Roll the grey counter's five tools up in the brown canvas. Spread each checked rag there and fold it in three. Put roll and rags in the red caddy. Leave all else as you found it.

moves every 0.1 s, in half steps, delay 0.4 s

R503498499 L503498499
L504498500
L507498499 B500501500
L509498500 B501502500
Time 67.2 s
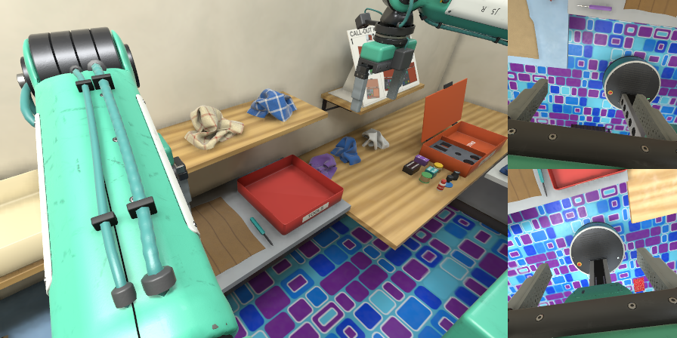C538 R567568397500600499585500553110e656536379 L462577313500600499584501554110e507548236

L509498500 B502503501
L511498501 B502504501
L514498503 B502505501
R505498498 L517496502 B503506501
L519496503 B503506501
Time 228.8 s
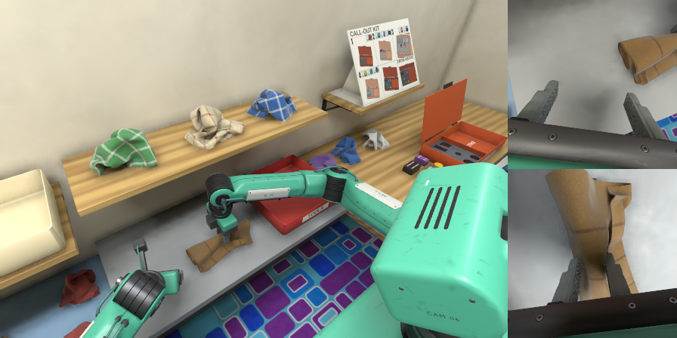C538 R475685396497600504556505417030e565645417 L440671354490577563599505509085e409641235

L509518516499530497500
L509516518500530496500e498502517
L509514518503530495500
L509512518503530495500
L509514518503530495500
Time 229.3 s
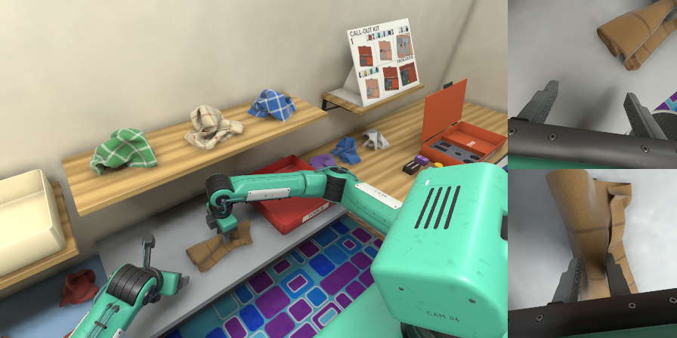C538 R474685396497600505556506417030e565645417 L443677357507581558598504483085e409643238

L509514518502530496500
L509514518502530496500
L506512519503530495500
L501510523505530496500
L498508529505530498500
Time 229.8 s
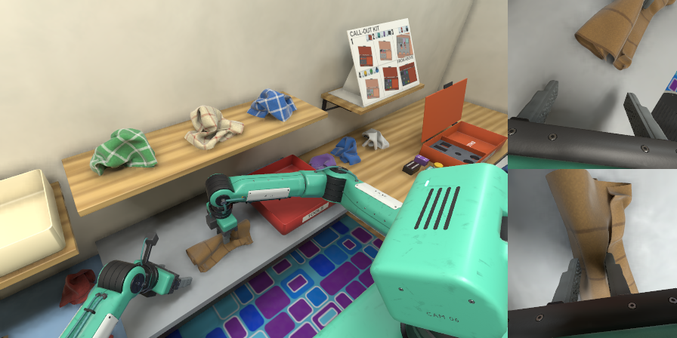C538 R474685396497600505556506417030e565645417 L444682363528579554589499455085e409645242

L494506533505530498500
L492506532505528498500
L493504526505522498500
L495502518503516499500
L499500511502510501500
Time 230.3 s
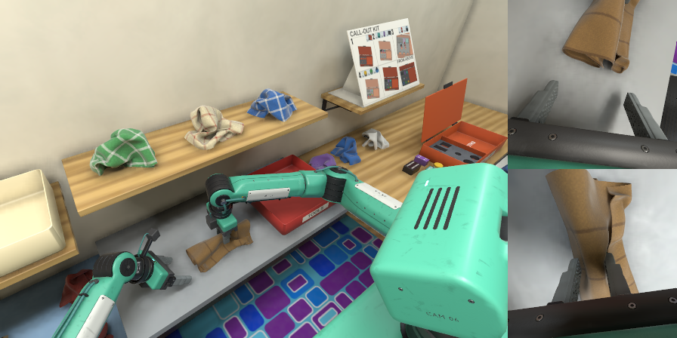C538 R474685396497600505556506417030e565645417 L445685369546577545572498431085e409650252

L499498506502504501500
hold
hold
hold
hold
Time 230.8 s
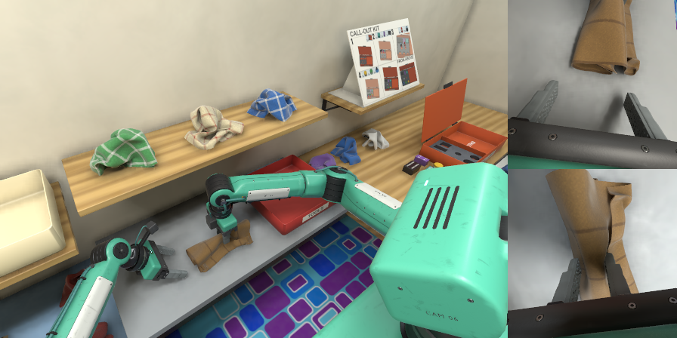C538 R474685396497600505556506417030e565645417 L443687375555574538557500418085e410653261

hold
L500500500
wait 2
R503508499498500499517
R502514501496500498529
R501520503
R501518503498500499500
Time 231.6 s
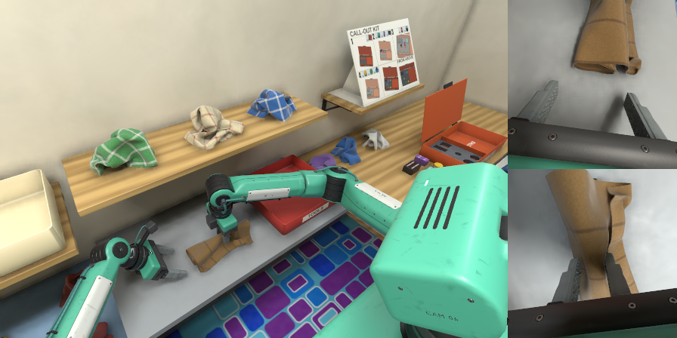C538 R474685396497600505556506417030e565645417 L442687375555574538557500418085e410654261

R503516499496500498500
R503514499
R503510499
R503508499
hold
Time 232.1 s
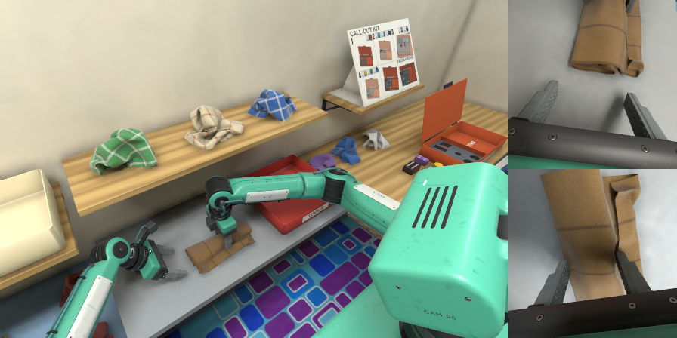C538 R474689397498600503556503417059e565647417 L442687376555574538557500418085e410654261

hold
hold
R504502500500500500505
R506502497
R507500495500500500510
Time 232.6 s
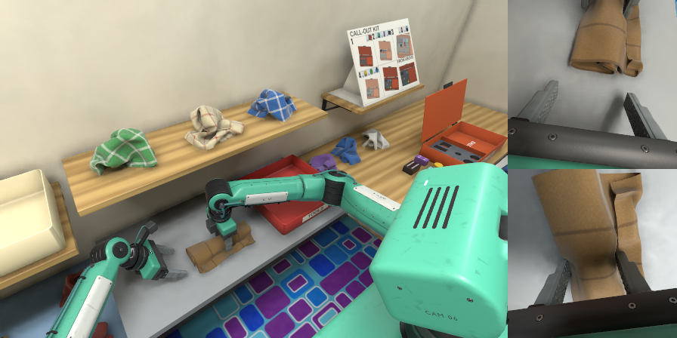C538 R474691397499600501556502417059e564648416 L442687375555574538557500418085e410653261

R506500492
R506500494500500500506
R506500494
R507500495502500501505
R507500495
R506500494500500500505
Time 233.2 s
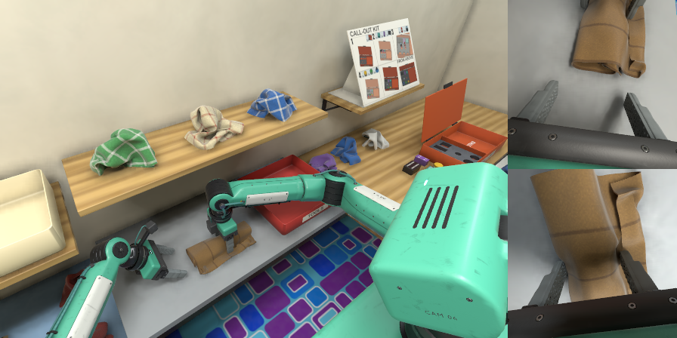C538 R475691396500600501556501417075e565648416 L442687375555574538557500418085e410653261

R506500494
R505500496499500502505
R505500498
R505500498502500501500
hold
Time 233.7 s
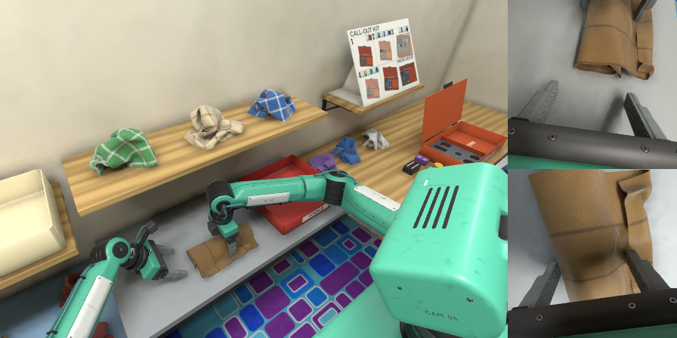C538 R476691394500600501556501417085e565648417 L442687375555574538557500418085e410653261

hold
hold
hold
L503496499499500502497
L504496500498500504500
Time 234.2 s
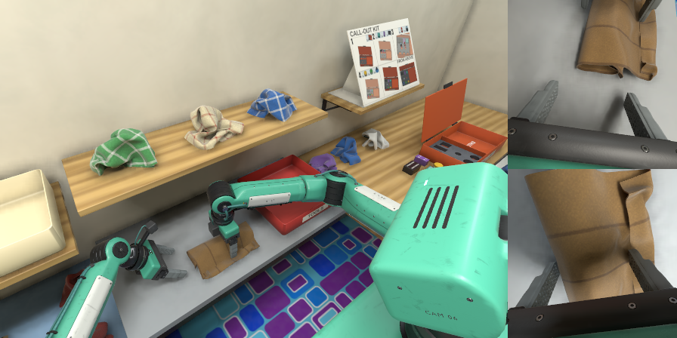C538 R476691394499600501556501417090e566649417 L442687375555574538557500418085e410653261

R502496501 L506494501496500507500
R502492501502500501500 L508492502494498511500e497484514
R502490501504500502500 L510490503494498515500e496478520
R504486500504500505500 L512488504492498519500
R509484505504500505500 L513488505491498520497
R513484509505500503500 L517490507491498522497
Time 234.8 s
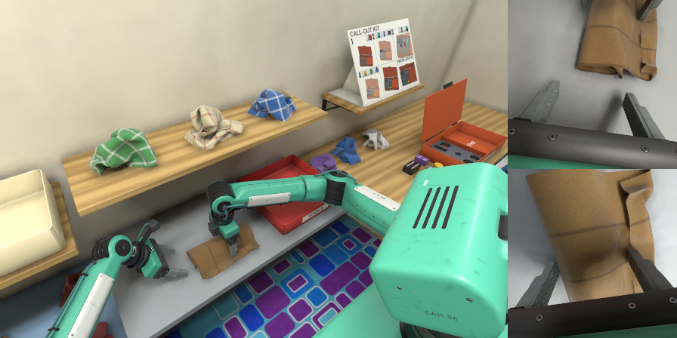C538 R476691394499600501556501417090e566648417 L443686376552577536557500418082e410653262

R517486511505500503500 L517494507491498522500
R520486513507500504496 L516494508491498520500
R522486514507500504500 L516494508491498522500
R523490517503500504496 L518494509491498522500
R523492517501500503500 L519494508491500522500
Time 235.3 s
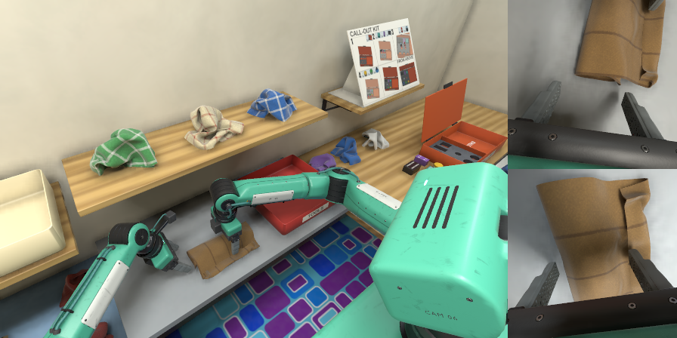C538 R478688395497600505556506417090e567647418 L446684377536588531558505419079e409647268

R525494518502500501500 L515496506491500522500
R523494517 L513498505489500521500
R523496517502500501496 L512500504490500519500
R523498517500500500500 L510500503490500519500
R523498517 L508500502488500519500
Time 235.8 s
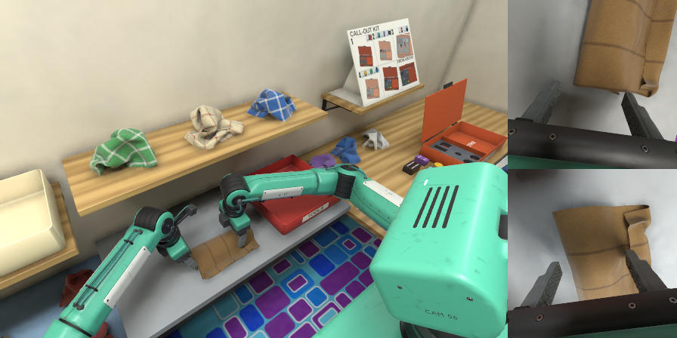C538 R484685400494599509556511418082e575645421 L450683380514596523558510419079e410641280

R519500515 L508500502490500515500
R514500512498500499500 L506500501493500512500
R508500506 L504498500495500509500
R504498502 L503498499
R502498501
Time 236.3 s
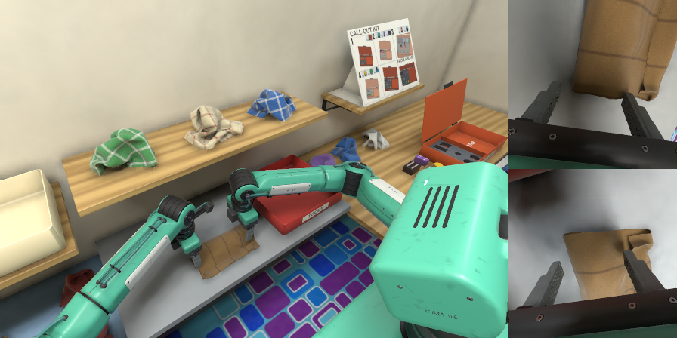C538 R489685405494599509556511418078e580645423 L452683381499599513556512418079e413638289

hold
hold
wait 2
R501500498498500499500 L503500499498500499500
R501504498497500496500 L503504499496500498500
R502508501497500496500 L503508499495500497500
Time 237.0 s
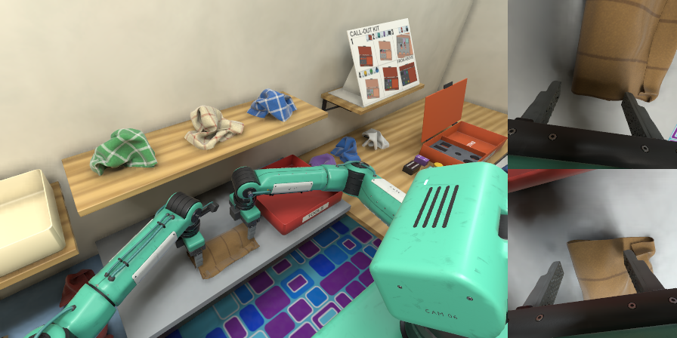C538 R491685406494599509556511418078e583645424 L452683381494599510556512418079e414637293

R502510501495500497500 L504512500493500496500
R502512501493500496500 L504514500491500495500e505500512
R500514500493500496500 L503514499491500495500
R501516498493500496500 L503512499493500496500
R503512499 L504512497495500497500
R503508499497500496500 L501510498
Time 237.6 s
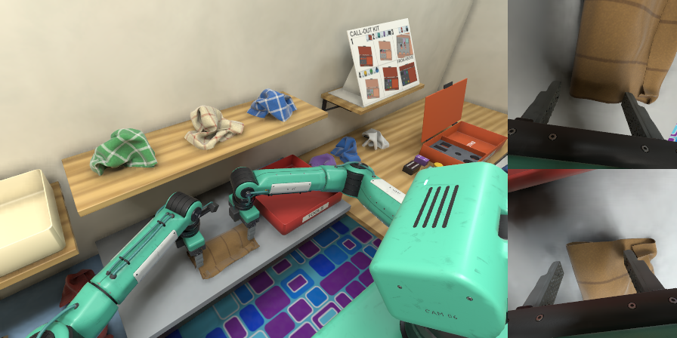C538 R491687407497600506556507417078e582646423 L453686382496600506556508418079e415638294

R503504499 L501506498498500499500
R501502498
hold
hold
hold
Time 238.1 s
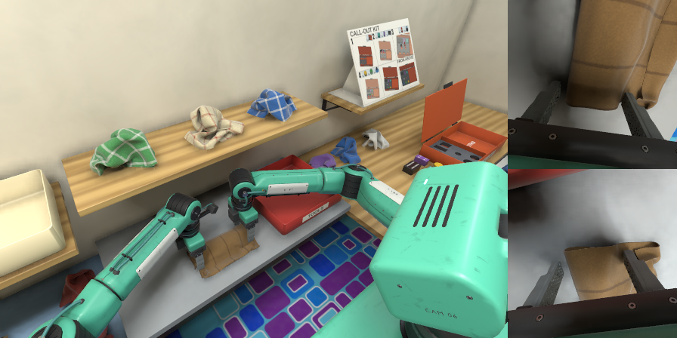C538 R490691407501600500556500417078e581647423 L453690382499600500556501417079e416639296

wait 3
L503500499
L503502499
L501504498
hold
L501498498
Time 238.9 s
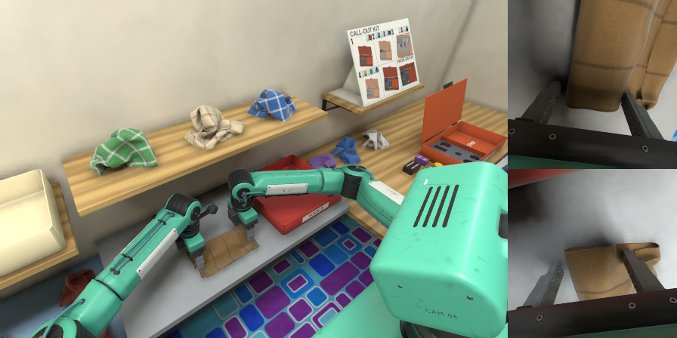C538 R490691407501600500556500417078e581648423 L453690382500600500556500417079e416639296

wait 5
R501498498500500500494 L500498500500500500493
hold
R501500498499500502500 L502498501503502499500
R501500498499500502492 L502498501503502499492
hold
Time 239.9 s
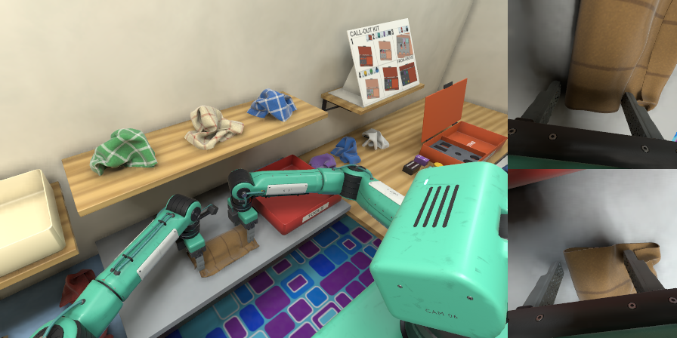C538 R490691407501600500556500417078e581648423 L453691382500600500556500417076e416639296

R500498500
R500498500500500500492 L502498501500500500492
hold
hold
hold
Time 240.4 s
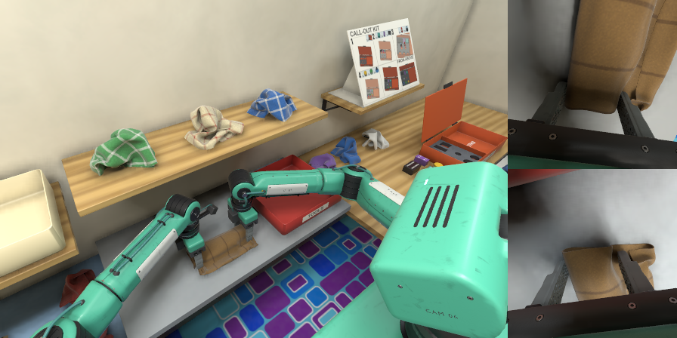C538 R490691407500600500556500417064e581648423 L453690382500600500555500417064e416639296

R501498498500500500492 L501498498500500500492
L500498500
R500498500
L502498501
hold
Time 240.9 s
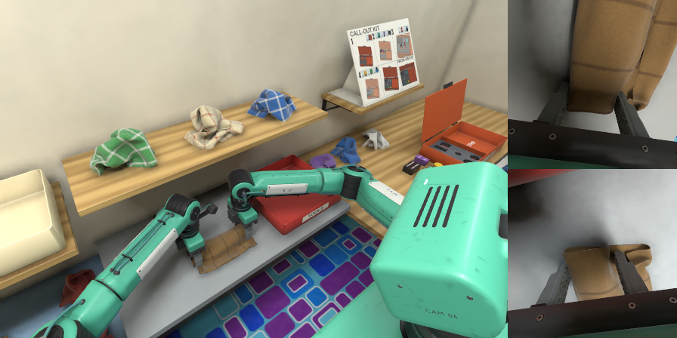C538 R490691407500600500556500417056e581648423 L453690382500600500555500417056e416639296

hold
R503498499502500501492 L501498498500500500492
hold
R501498498
L502498501
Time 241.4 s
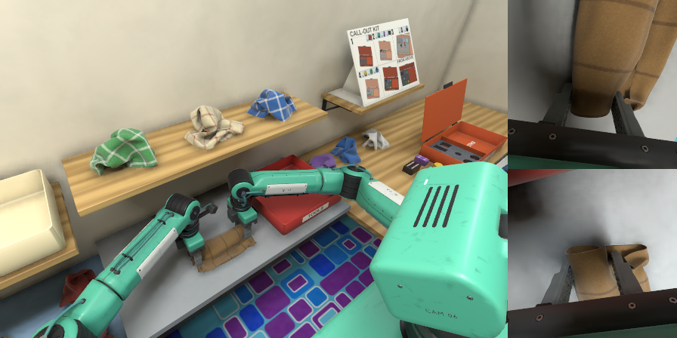C538 R490691407500600500556499417048e580648422 L453690382500600500555500417048e416639296

R501498498500500500493 L502498501500500500493
hold
R500500500
hold
hold
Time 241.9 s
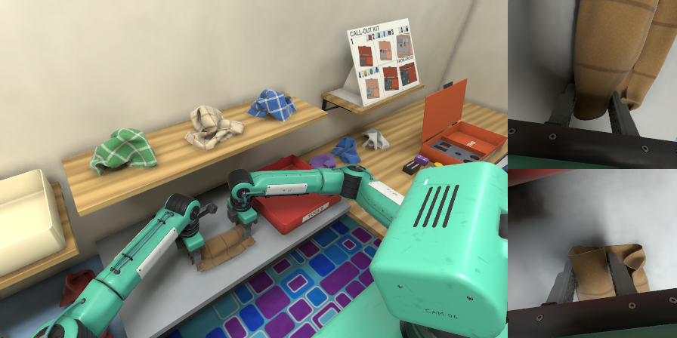C538 R490691407500600500556500417033e581648423 L453690383501600500555500417033e416639297

R503498499500500500493 L500498500502500501493
hold
hold
R501498498
hold
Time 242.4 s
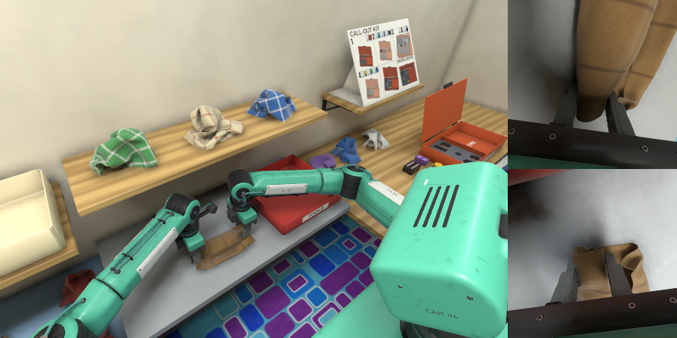C538 R490691407500600500556500417026e580648422 L453690383501600500555500417027e416639297

hold
hold
hold
hold
hold
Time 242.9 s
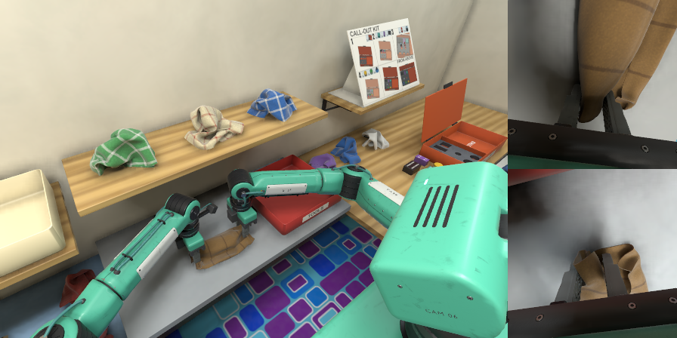C538 R490691407500600500556500417026e580648422 L453690383500600501555500417027e416639297

hold
hold
R503498499500500500494 L501498498500500500494
hold
hold
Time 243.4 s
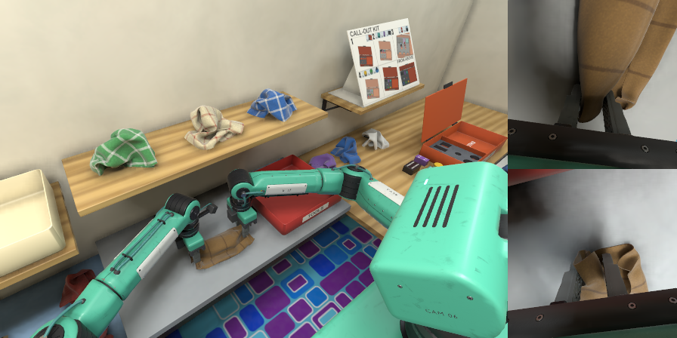C538 R490691407500600500556500417026e580648422 L453690383500600501555500417027e416639297

L503498499499500502497
hold
L503498499500500500500
R501498498500500500494 L501498498500500500496
hold
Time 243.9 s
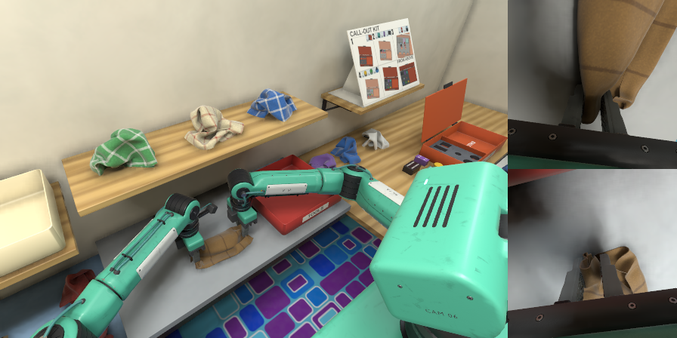C538 R490691407500600500556500417020e580648422 L452690383500600501555500417018e416639296

R501498498500500500493 L501500498500500500493
R501498498500500500493 L501500498500500500493
R501498498500500500495 L501500498500500500495
R502500501500500500495 L501500498500500500495
R502500501500500500495 L503498499500498500495
